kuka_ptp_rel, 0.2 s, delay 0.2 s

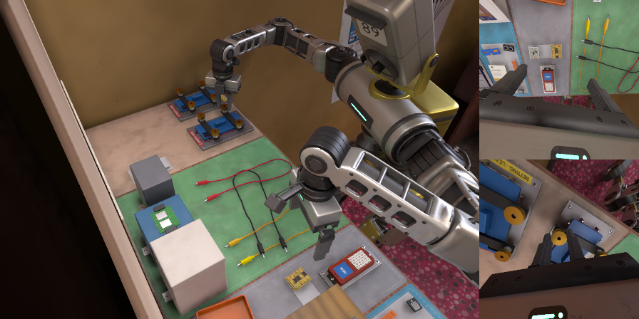R joints 82 75 -75 110 90 -98 157, 390 -358 58, 0 0 -100, -85 53 0, 26. L joints 127 60 -99 106 -66 107 -132, 380 279 217, 0 0 -100, 0 -100 0, 110. Torso joints 283. Base. Camera 607 608 794, -19 -67 -71, -96 28 -1

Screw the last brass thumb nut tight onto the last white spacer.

R: GRIP(0.3)
